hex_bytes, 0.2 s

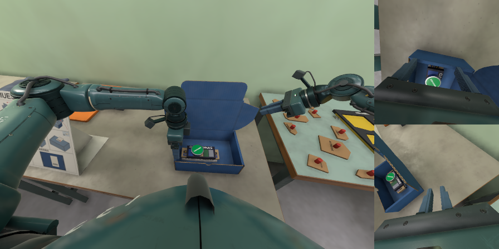R 317 326 396, -58 71 40, 55 -1 83, 18. L -35 408 286, -1 100 0, 7 0 100, 94. Base. Head 4 46. Camera 497, 0 72 70, 100 0 0

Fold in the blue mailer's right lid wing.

8337D5832800800800D5B80080080080080080024A800800800800800
